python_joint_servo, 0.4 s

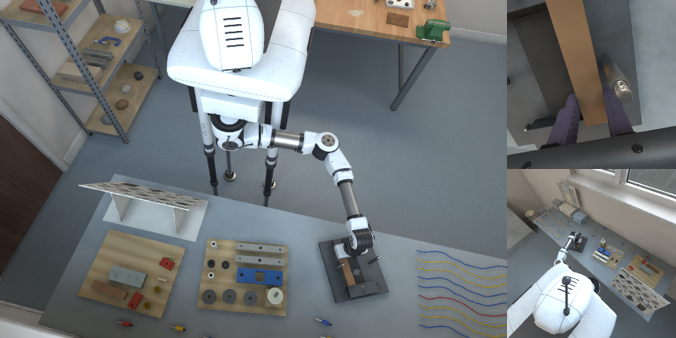R joints -102 88 94 81 91 84 -2, 524 527 65, 3 1 -100, 40 -92 0, 29. Torso joints 672. Base. Camera 890 210 1284, -48 -8 -87, -22 97 3
arm.servo_j([-1.785, 1.538, 1.648, 1.406, 1.593, 1.458, -0.037])
arm.gripper.move(0.029)
torso.move(0.672)
base.move(0.000, 0.000, 0.000)

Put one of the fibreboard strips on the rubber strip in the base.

arm.servo_j([-1.798, 1.528, 1.652, 1.417, 1.598, 1.444, -0.032])
arm.gripper.move(0.000)
